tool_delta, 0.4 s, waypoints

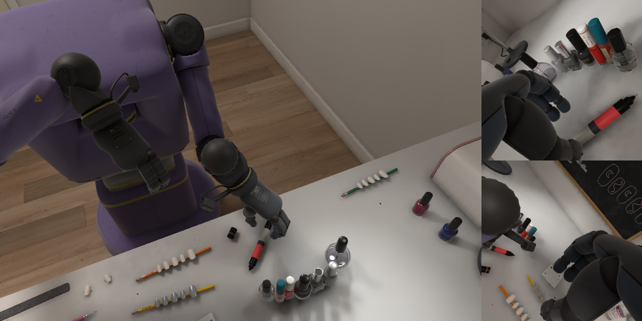R -191 477 370, 4 100 -5, 65 -7 -75, 36, tips 17 14 106, 26 66 106, 7 66 106. L 13 668 368, 0 100 0, -91 0 41, 36, tips 17 -14 105, 26 -66 107, 7 -66 107. Camera 1474, -4 77 64, 100 6 0

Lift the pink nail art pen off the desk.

R504496500501500500501t500501500i500500500m500500500 L500499505500500500499t500500500i500500500m500500500
